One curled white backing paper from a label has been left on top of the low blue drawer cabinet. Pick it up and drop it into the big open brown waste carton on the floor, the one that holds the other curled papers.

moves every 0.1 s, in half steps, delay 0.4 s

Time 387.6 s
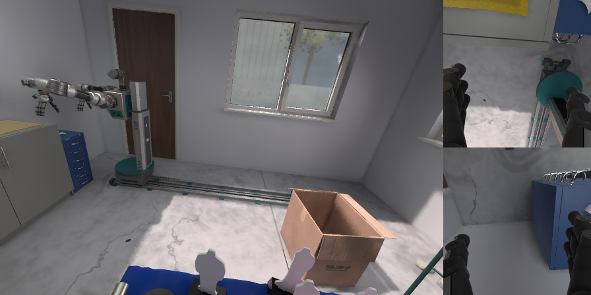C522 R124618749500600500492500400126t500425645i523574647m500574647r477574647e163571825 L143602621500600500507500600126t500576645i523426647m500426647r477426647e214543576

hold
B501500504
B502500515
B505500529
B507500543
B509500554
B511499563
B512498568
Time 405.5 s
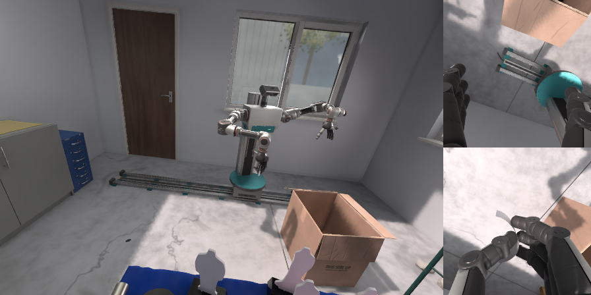C522 R596646524500600500579500562000t500492644i523502645m500506646r477501645e526587574 L754602627500600500405500469126t500576645i523426647m500426647r477426647e769543709

B526551532
B525548531
B525544530
B525540527
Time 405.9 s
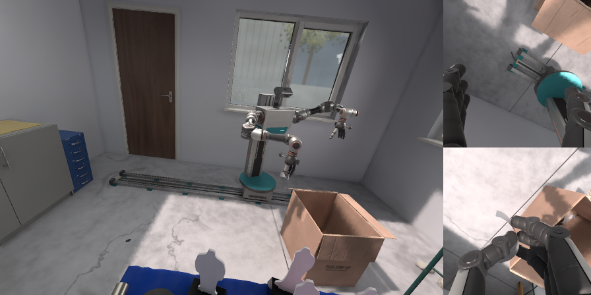C522 R644646521500600500571500570000t500492644i523502645m500506646r477501645e569587563 L790602641500600500409500459126t500576645i523426647m500426647r477426647e795543724

B523536525
B521532523
B519528520
B517524517
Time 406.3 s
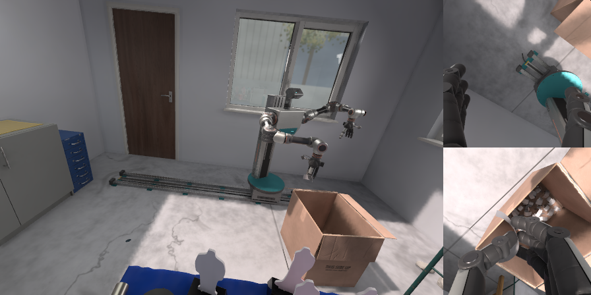C522 R683646520500600500565500576000t500492644i523502645m500506646r477501645e605587555 L817602653500600500413500451126t500576645i523426647m500426647r477426647e815543736

B515520515
B513516513
B510513510
B507509507
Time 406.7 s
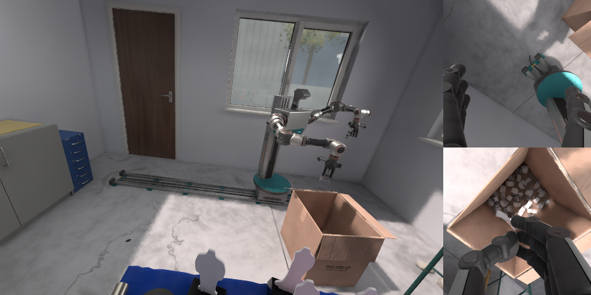C522 R710646520500600500560500580000t500492644i523502645m500506646r477501645e629587550 L835602662500600500416500445126t500576645i523426647m500426647r477426647e828543745

B504505504
hold
hold
hold
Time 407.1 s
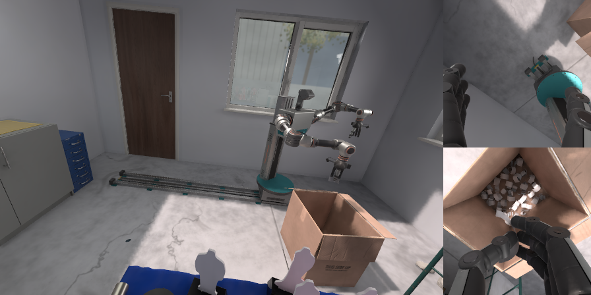C522 R723646521500600500557500582000t500492644i523502645m500506646r477501645e642587548 L844602666500600500418500442126t500576645i523426647m500426647r477426647e834543749

hold
hold
R498530492497500498500
R498564482493500496500
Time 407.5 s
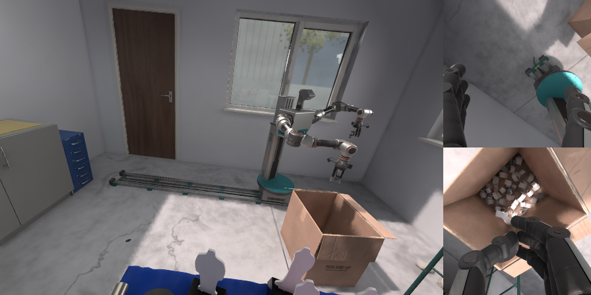C522 R724646521500600500557500582000t500492644i523502645m500506646r477501645e642587548 L844602666500600500418500442126t500576645i523426647m500426647r477426647e834543749

R498588477492500494500
R498598477490500493500
R498602482490500493500
R498604484489500495500e497544512
